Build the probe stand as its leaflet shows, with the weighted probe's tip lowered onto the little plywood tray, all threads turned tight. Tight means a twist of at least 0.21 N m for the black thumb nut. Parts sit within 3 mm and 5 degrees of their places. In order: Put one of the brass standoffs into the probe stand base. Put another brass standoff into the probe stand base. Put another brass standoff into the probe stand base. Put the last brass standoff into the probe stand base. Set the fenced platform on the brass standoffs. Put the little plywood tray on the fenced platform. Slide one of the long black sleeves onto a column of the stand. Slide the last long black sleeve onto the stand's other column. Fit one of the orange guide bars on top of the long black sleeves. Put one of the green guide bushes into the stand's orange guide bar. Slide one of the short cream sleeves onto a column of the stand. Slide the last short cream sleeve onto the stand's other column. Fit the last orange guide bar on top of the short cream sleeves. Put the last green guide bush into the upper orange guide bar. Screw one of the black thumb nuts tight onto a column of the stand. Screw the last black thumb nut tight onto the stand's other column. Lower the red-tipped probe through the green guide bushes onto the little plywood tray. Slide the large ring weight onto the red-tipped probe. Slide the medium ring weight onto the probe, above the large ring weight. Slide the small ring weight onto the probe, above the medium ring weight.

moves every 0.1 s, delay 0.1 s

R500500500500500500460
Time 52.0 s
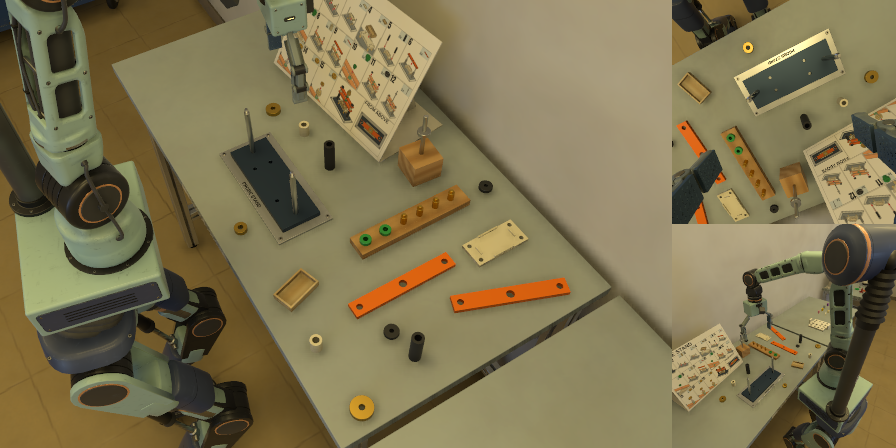C554 R473705482501600500466500594138e409612425

R506502497500500500460
R514506493500501500460
R525515489500502500460
R534527485500503500460
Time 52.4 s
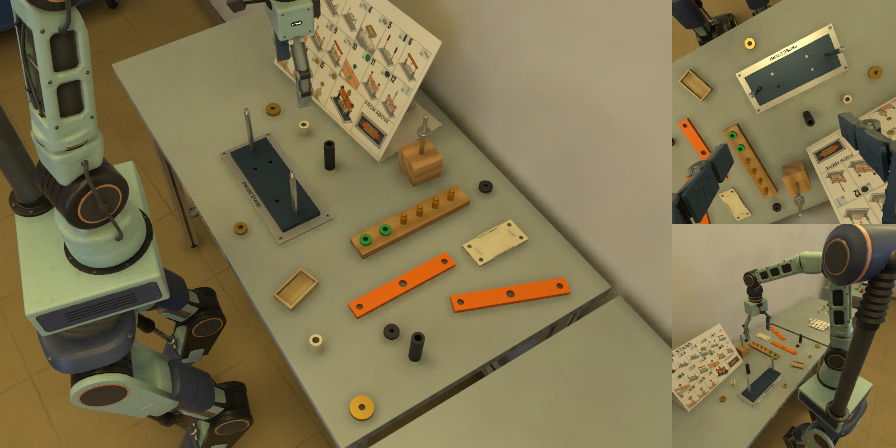C554 R477707480501600500467500594111e411613426

R539536482500504500460
R541540480500504500460
R540541480500504500460
R539542481500504499468
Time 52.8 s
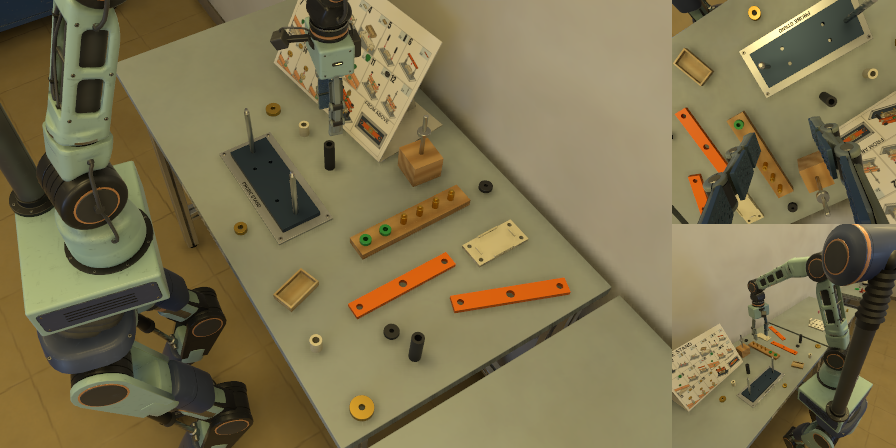C554 R497725471499600500473500596045e427618434

R538542482500504499500
R538543482500504499500
R538544483500504499500
R537545483500503499500
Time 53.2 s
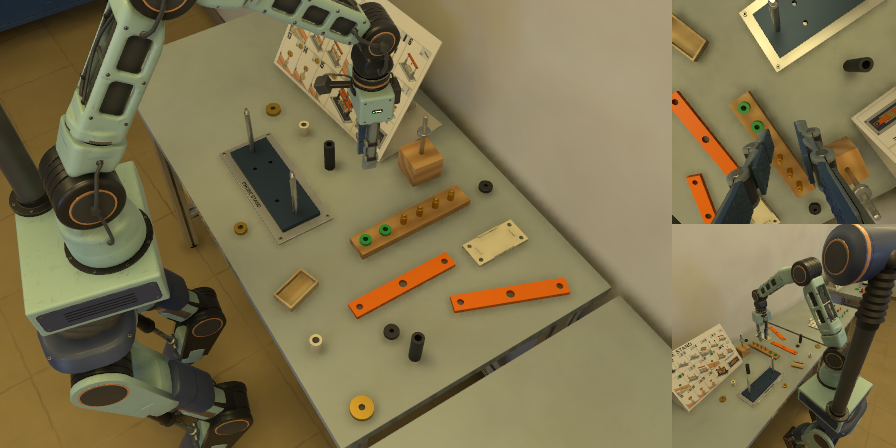C554 R514744463499600500479500598028e444628439

R535545484500502499500
R532545485501502499500
R525539489
R515528493
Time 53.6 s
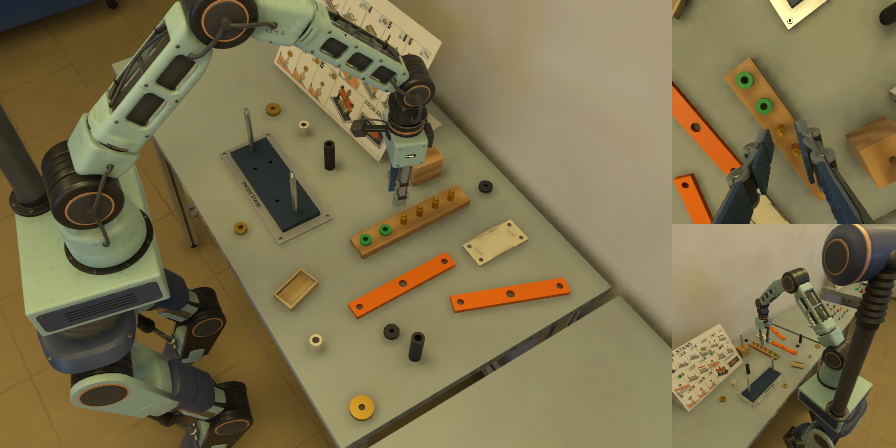C554 R527763457499600500481500598028e460641440

R508516497
hold
hold
hold
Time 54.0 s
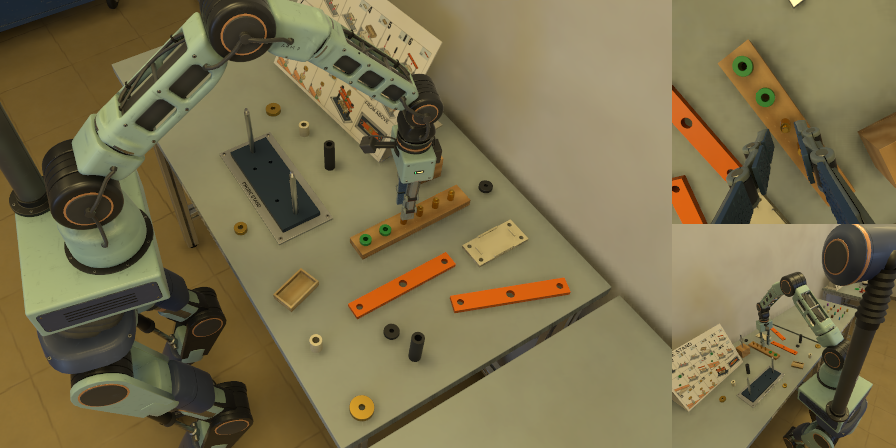C554 R529767456500600500481500598028e462644440

R500502501
R501511501
R502520502
R502524501
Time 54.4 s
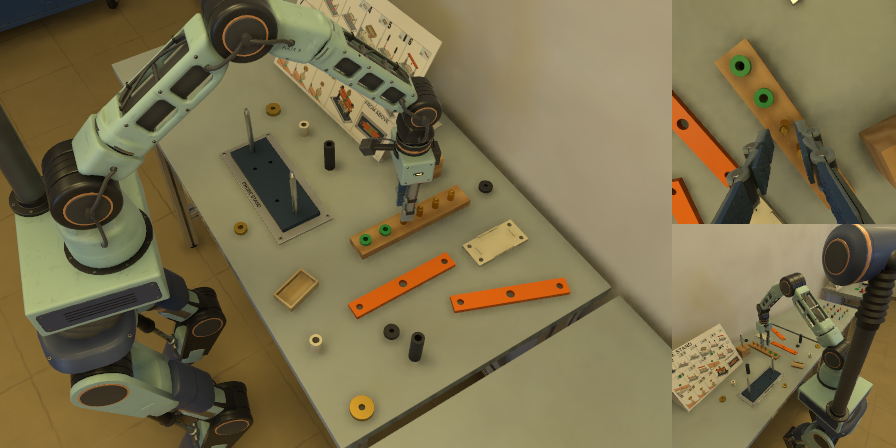C554 R530770456500600500481500598028e463645440

R501522500
R499513500
R500504500500500499500
hold
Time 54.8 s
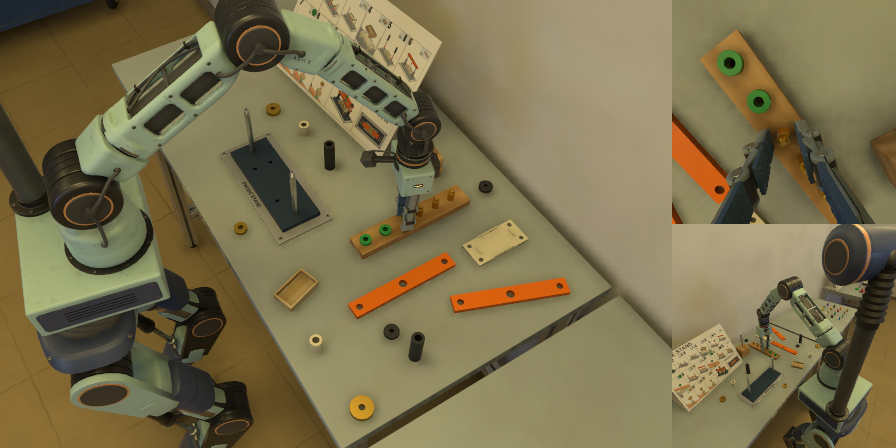C554 R530778457500600500481500598028e466650441

R500500500499500500479
hold
R500500500500500500500
hold
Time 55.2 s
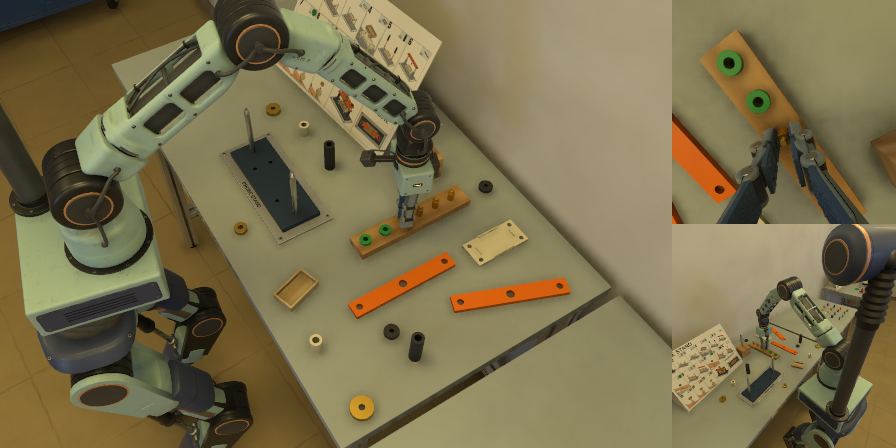C554 R530778457500600500481500598013e466650442

hold
hold
hold
hold
R499490501
